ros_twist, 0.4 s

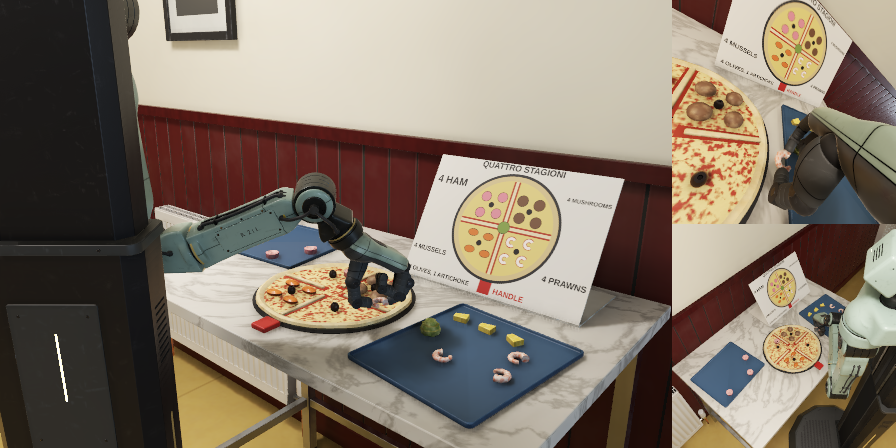R 111 -465 908, 0 -1 -100, 30 -95 1, 15, tips 22 32 128, 23 80 130, 8 54 76, -13 51 67. Base. Camera -917 -423 1390, 96 4 -29, 3 -100 -1

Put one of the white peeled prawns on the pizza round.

twist: {linear: {x: 0.059, y: 0.171, z: -0.051}, angular: {x: -0.02, y: 0.00, z: 0.27}}
gripper: {position: 0.000}
thumb: {thumb_x: 0.000, thumb_y: 0.000, thumb_z: 0.000}
index: {index_x: 0.000, index_y: 0.000, index_z: 0.000}
middle: {middle_x: 0.000, middle_y: 0.000, middle_z: 0.000}
ring: {ring_x: 0.000, ring_y: 0.000, ring_z: 0.000}
cmd_vel: {linear: {x: 0.000, y: 0.000}, angular: {z: 0.000}}
